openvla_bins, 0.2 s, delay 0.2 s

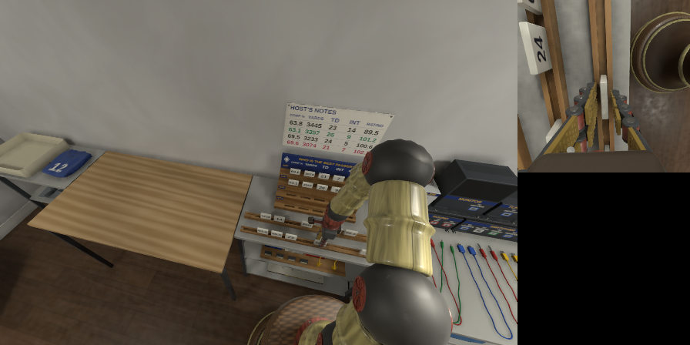R 302 332 969, 0 67 74, -22 72 -66, 20. Base. Camera 992, 0 -67 -74

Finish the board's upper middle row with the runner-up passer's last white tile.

128 128 128 128 128 128 0 128 128 128
